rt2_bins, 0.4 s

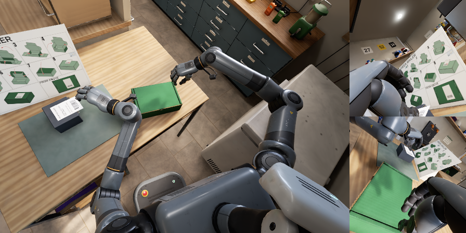R 601 -176 945, 3 11 -99, 22 97 11, 14, tips 17 32 124, 25 62 124, 6 62 125, -14 63 121. L 614 255 954, 46 52 -72, -48 -54 -69, 28, tips 17 -25 124, 26 -69 124, 6 -69 124, -15 -69 121. Base. Camera 172 162 1645, 32 -32 -89, -35 -91 20

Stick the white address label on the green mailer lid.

0 128 128 128 128 128 128 217 128 128 128 128 128 128 128 128 128 128 128 128 130 147 88 147 111 129 181 128 128 128 128 128 128 128 128 128 128 128 128 128 128 128
